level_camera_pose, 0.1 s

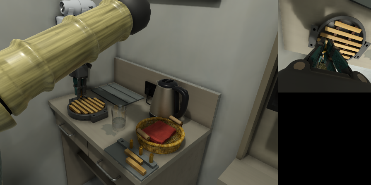R -280 442 940, 0 100 -2, 69 -1 -72, 8. Base. Camera 528, 2 42 91, 100 -5 0
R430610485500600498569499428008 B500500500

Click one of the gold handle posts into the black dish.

R424611493500600499569499428000
